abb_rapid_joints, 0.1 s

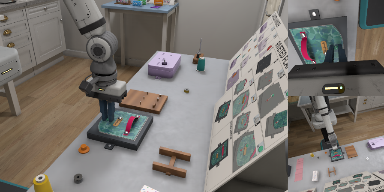R joints -9 45 110 1 25 -79, 555 81 37, 1 1 -100, -100 5 -1, 11. Torso joints 612. Camera 845 -495 472, -25 83 -49, 95 30 2
MoveAbsJ [-9.1,45.1,109.9,1.0,24.5,-78.9], vmax, fine, tool0;
g_MoveTo 11.1;
Set_torso [612.4];

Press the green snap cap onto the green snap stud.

MoveAbsJ [-9.2,44.4,110.4,1.0,24.7,-78.8], vmax, fine, tool0;
g_MoveTo 6.4;
